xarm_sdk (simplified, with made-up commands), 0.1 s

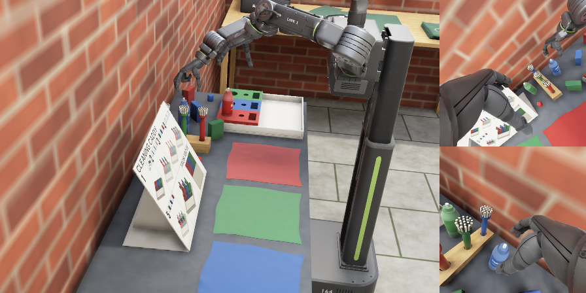R 646 128 191, -7 33 -94, 98 18 -1, 65, tips 12 0 105, 20 78 105, 5 78 105, -8 34 55, -18 33 50. L 454 316 387, 0 0 -100, -100 0 0, 81, tips 13 10 103, 18 -89 104, 3 -90 105, -11 -90 102, -24 -88 86. Base. Camera 292 1920 996, 11 -86 -50, -99 -15 4
right.set_servo_cartesian([646.3, 127.7, 191.1, -179.5, -19.7, 100.2])
right.set_gripper_position(688)
right.move_thumb(12.5, 0.2, 104.7)
right.move_index(20.2, 78.0, 105.3)
right.move_middle(5.1, 78.2, 105.4)
right.move_ring(-8.3, 34.0, 55.1)
right.move_little(-18.3, 32.6, 49.6)
left.set_servo_cartesian([454.4, 315.7, 386.7, 179.9, 0.0, -90.0])
left.set_gripper_position(850)
left.move_thumb(12.6, 10.4, 103.3)
left.move_index(17.7, -89.0, 104.3)
left.move_middle(3.4, -89.5, 105.2)
left.move_ring(-10.6, -90.1, 102.1)
left.move_little(-23.7, -87.9, 85.7)
base.move(0.0, 0.0, 0.0)

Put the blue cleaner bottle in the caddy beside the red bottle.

right.set_servo_cartesian([662.1, 137.7, 149.1, -180.3, -19.8, 100.8])
right.set_gripper_position(689)
right.move_thumb(12.4, 0.3, 104.6)
right.move_index(20.1, 78.2, 105.2)
right.move_middle(5.1, 78.4, 105.5)
right.move_ring(-8.6, 33.4, 54.5)
right.move_little(-18.2, 32.6, 49.6)
left.set_servo_cartesian([454.3, 315.7, 386.7, 179.9, -0.1, -90.0])
base.move(0.1, -0.1, 0.0)
